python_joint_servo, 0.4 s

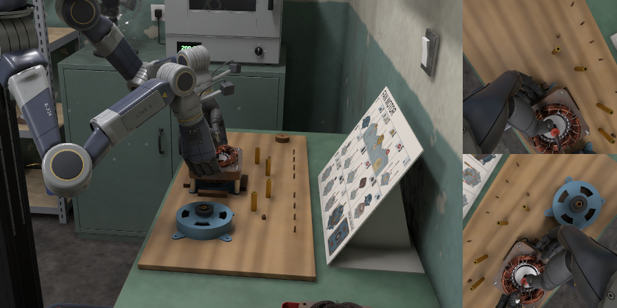R joints 35 44 -66 101 40 -95 135, 496 -66 116, 22 73 -64, 17 -68 -71, 44, tips 15 10 124, 21 79 125, 5 59 119, -12 69 120, -28 87 110. L joints 34 41 -69 100 36 -94 140, 494 58 94, 26 -71 -65, -11 -69 71, 48, tips 15 -11 124, 21 -74 125, 5 -75 125, -13 -74 122, -27 -84 109. Torso joints 644. Base. Camera 635 -1277 643, -8 92 -39, 100 9 2
right.servo_j([0.610, 0.763, -1.158, 1.761, 0.692, -1.662, 2.360])
right.gripper.move(0.044)
right.move_thumb(0.015, 0.010, 0.124)
right.move_index(0.021, 0.079, 0.125)
right.move_middle(0.005, 0.059, 0.119)
right.move_ring(-0.012, 0.069, 0.120)
right.move_little(-0.028, 0.087, 0.110)
left.servo_j([0.594, 0.721, -1.201, 1.743, 0.626, -1.633, 2.448])
left.gripper.move(0.048)
left.move_thumb(0.015, -0.011, 0.124)
left.move_index(0.021, -0.074, 0.125)
left.move_middle(0.005, -0.075, 0.125)
left.move_ring(-0.013, -0.074, 0.122)
left.move_little(-0.027, -0.084, 0.109)
torso.move(0.644)
base.move(0.000, 0.000, 0.000)

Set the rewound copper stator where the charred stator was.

right.servo_j([0.731, 0.860, -1.182, 1.819, 0.781, -1.629, 1.968])
right.gripper.move(0.062)
right.move_thumb(0.015, 0.008, 0.124)
right.move_index(0.021, 0.085, 0.125)
right.move_middle(0.004, 0.085, 0.125)
right.move_ring(-0.013, 0.085, 0.122)
right.move_little(-0.027, 0.087, 0.110)
left.servo_j([0.638, 0.860, -1.172, 1.821, 0.736, -1.713, 2.290])
left.gripper.move(0.050)
left.move_index(0.021, -0.082, 0.125)
left.move_middle(0.005, -0.073, 0.123)
left.move_ring(-0.013, -0.082, 0.122)
left.move_little(-0.027, -0.085, 0.109)
torso.move(0.645)
